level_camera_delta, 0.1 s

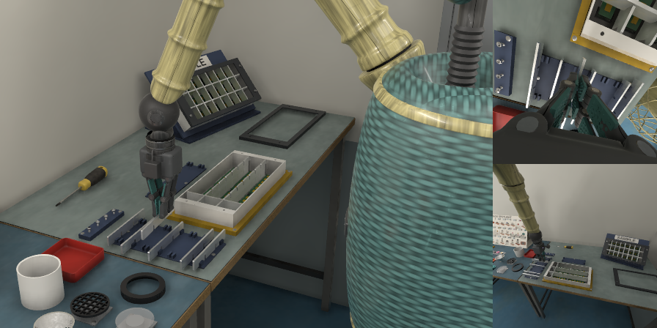R -176 716 1310, 0 100 0, 93 0 -37, 3. Base. Camera 790, 1 42 91, 100 -2 0

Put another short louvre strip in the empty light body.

R516477519500475500497 B500500500
